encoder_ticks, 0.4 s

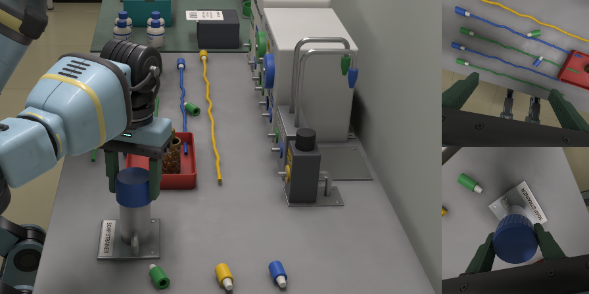R joints 118 86 -73 136 98 -99 167, 351 -367 103, 0 0 -100, -89 45 0, 57. L joints 149 37 -79 109 -61 107 -101, 419 149 275, -1 1 -100, 0 -100 -1, 110. Torso joints 303. Camera 295 -1369 721, 17 86 -48, 98 -17 3
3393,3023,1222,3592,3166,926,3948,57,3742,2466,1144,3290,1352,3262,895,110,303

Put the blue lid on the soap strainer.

3393,3023,1222,3591,3166,926,3948,69,3742,2466,1144,3290,1352,3262,895,110,303
